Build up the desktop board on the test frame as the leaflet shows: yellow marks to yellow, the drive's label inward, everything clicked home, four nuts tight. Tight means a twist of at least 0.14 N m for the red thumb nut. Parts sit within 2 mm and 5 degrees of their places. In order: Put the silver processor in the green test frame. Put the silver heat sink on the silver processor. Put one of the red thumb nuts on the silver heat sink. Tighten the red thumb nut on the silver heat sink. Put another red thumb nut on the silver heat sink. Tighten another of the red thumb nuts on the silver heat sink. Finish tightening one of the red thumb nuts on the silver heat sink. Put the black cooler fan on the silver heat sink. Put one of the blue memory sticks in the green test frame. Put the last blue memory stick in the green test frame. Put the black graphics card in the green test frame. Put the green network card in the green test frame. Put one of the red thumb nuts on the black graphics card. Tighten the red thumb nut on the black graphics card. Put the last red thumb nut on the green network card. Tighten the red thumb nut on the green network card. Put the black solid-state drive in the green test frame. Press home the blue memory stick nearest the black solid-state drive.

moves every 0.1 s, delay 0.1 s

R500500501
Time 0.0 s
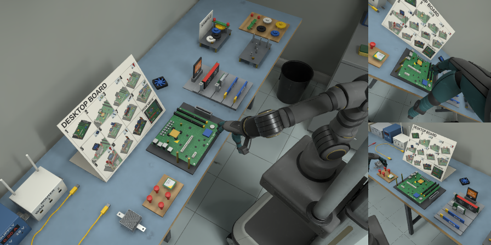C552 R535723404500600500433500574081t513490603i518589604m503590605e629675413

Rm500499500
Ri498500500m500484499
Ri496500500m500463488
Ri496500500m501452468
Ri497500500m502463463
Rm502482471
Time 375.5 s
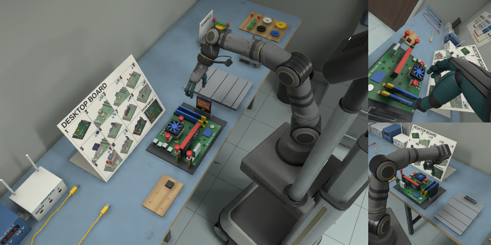C552 R511739475500600500428500430062t513502604i520576605m505577605e584680443

hold
hold
hold
hold
hold
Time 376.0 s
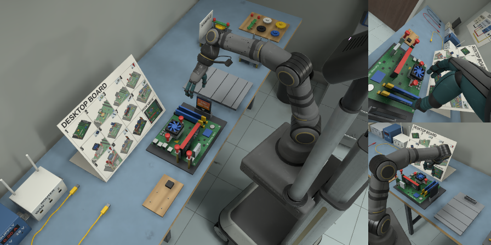C552 R511739475500600500428500430062t513502604i520576605m505577605e584680443

done
